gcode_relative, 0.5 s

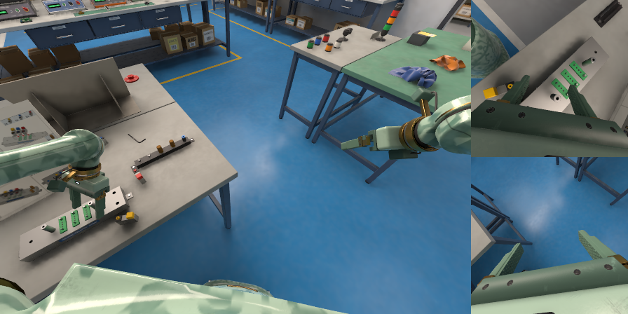R 511 -297 241, 54 12 -83, 20 -98 -1, 110. L 278 487 79, -52 16 -84, 19 98 7, 76. Base. Camera 136 11 602, 61 9 -78, 15 -99 0

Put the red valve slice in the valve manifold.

T2 G91 G1 X18.8 Y-35.4 Z-1.3 A-0.9 B-8.4 C40.3 S76.5
